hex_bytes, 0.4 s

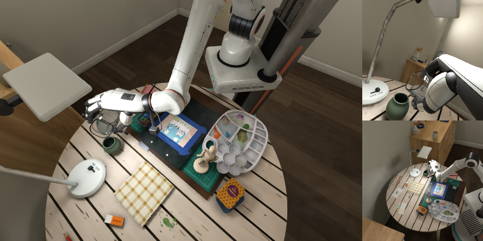R -290 483 265, -64 75 -17, -77 -60 23, 73, tips 22 20 177, 30 113 178, 5 114 178, -18 114 173, -39 111 155. Camera 596, 0 86 50, 100 0 0

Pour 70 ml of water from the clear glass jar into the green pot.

8077F38057E27B779B928800800800800800800800800800800800800800800800
